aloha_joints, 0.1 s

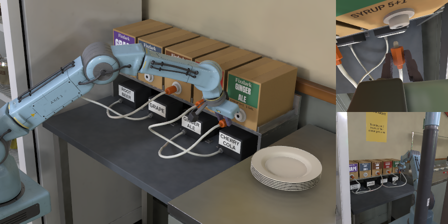R joints 37 49 10 60 -8 58 -52, 692 -346 166, 43 1 -90, 0 -100 0, 24. Torso joints 459. Base. Camera -558 -1386 992, 62 64 -45, 72 -69 2
[0.641, 0.859, 0.167, 1.046, -0.132, 1.017, -0.901, 0.34, 0.459, 0.000, 0.000, 0.000]

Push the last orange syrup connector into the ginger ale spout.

[0.629, 0.907, 0.156, 0.921, -0.162, 1.108, -0.920, 0.00, 0.459, 0.000, 0.000, 0.000]
